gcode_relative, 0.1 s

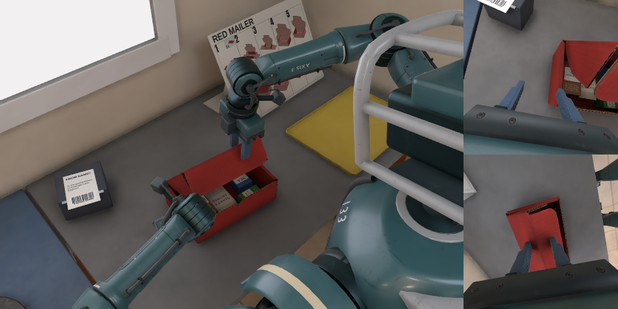R 475 -26 180, 9 -2 -100, -99 8 -9, 37. L 444 181 90, 58 -8 -81, -10 -99 3, 64. Base. Camera -74 416 836, 57 -44 -69, -61 -79 -1

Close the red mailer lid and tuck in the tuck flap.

T1 G91 G1 X0.0 Y0.0 Z0.0 A0.0 B0.0 C0.0 S36.6
T2 G91 G1 X-4.9 Y-3.0 Z2.5 A0.4 B-1.4 C0.8 S64.1
